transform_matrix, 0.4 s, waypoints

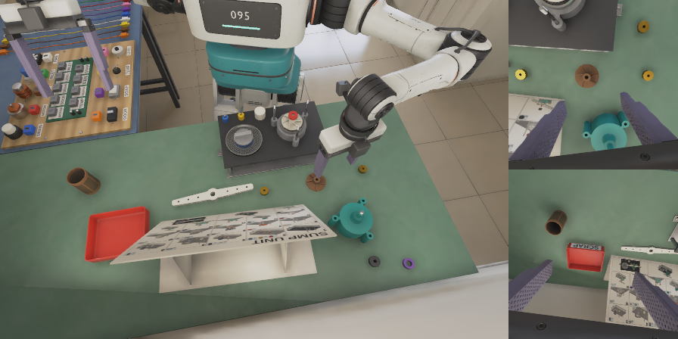R 418 -321 1124, 46 14 -88, -30 95 0, 128. L 423 291 949, -1 -1 -100, -53 85 0, 86. Base. Camera 769 166 1572, -43 -11 -90, -18 98 -3
right matrix: -0.837 -0.298 0.459 0.418 -0.262 0.955 0.142 -0.321 -0.480 -0.002 -0.877 1.124; gripper: 0.128
left matrix: -0.847 -0.532 -0.011 0.423 -0.532 0.847 -0.007 0.291 0.013 0.000 -1.000 0.949; gripper: 0.086
base: 0.000 0.000 0.000

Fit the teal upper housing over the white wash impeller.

right matrix: -0.837 -0.298 0.459 0.418 -0.262 0.955 0.141 -0.320 -0.480 -0.002 -0.877 1.125
left matrix: -0.788 -0.615 0.001 0.491 -0.615 0.788 0.002 0.348 -0.003 0.001 -1.000 0.912; gripper: 0.102
